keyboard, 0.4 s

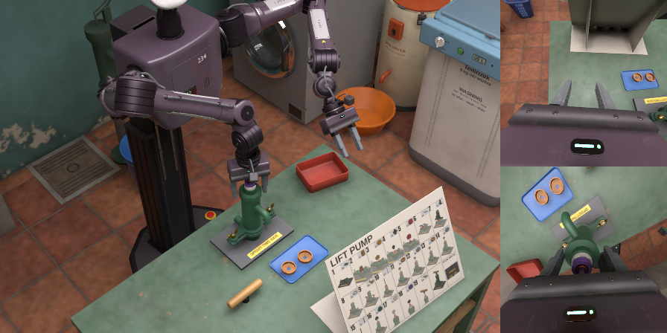R -39 1331 1219, 0 100 0, -97 0 -26, 76. L 273 1336 1384, 38 70 -61, -84 0 -53, 46. Base. Camera 1547, -2 71 70, 100 3 0

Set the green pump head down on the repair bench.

R> s1 e39
